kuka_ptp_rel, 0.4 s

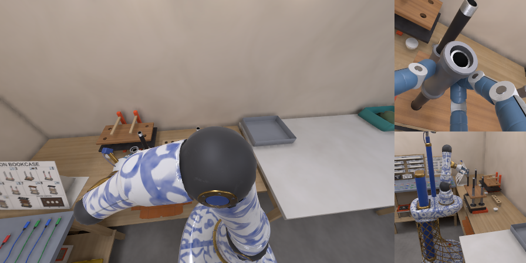R joints -62 15 19 119 106 -72 37, 353 348 1145, 87 -9 -48, -9 -100 3, 16, tips 0 -37 146, 4 2 147, -6 1 147. Torso joints 581. Base. Head -6 46. Camera 20 143 1607, 69 -7 -72, -10 -100 0

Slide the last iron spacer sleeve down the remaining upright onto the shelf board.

PTP_REL {A1 -3.49, A2 10.38, A3 -3.60, A4 3.69, A5 -6.83, A6 2.32, A7 14.68}
GRIP(22.5)
